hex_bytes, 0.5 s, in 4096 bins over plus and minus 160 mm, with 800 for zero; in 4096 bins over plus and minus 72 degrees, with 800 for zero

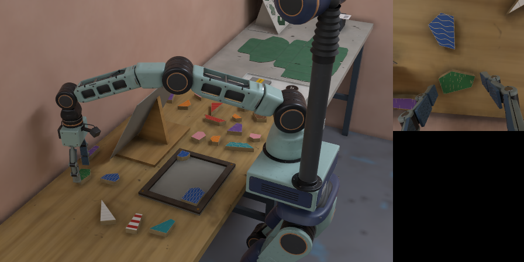R -399 1042 1404, 1 100 0, -12 0 -99, 87. Base. Camera 1086, 0 54 84, 100 1 0

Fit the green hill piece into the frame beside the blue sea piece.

7FE8018AC8008008005DE800800800
